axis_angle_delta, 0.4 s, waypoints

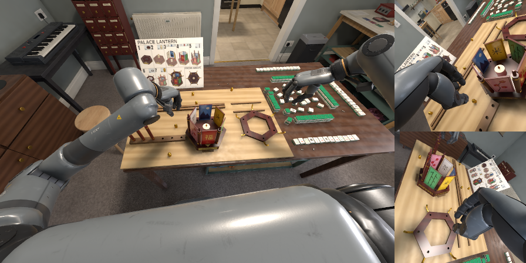R 452 -443 267, 1 0 -100, 57 82 1, 11, tips 17 33 123, 25 60 125, 6 60 124, -13 40 67. L 489 32 240, 3 -2 -100, -84 55 -3, 20, tips 16 -29 124, 25 -65 125, 6 -65 124, -13 -40 66. Base. Head -8 58. Camera 119 -10 646, 53 -8 -84, -14 -99 0

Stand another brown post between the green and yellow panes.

right position: 0.0 0.0 0.0; rotation: -1.00 0.00 0.05 0.1; gripper: 1.0; thumb: 0.0 0.0 0.0; index: 0.0 -0.1 0.0; middle: 0.0 -0.1 0.0; ring: 0.0 0.0 0.0
left position: 0.1 14.0 -4.1; rotation: 0.04 0.07 1.00 18.4; gripper: 2.0; thumb: 0.0 0.0 0.0; index: 0.0 0.1 0.0; middle: 0.0 0.0 0.0; ring: 0.0 0.0 -0.1
base: 0.0 0.0 0.0
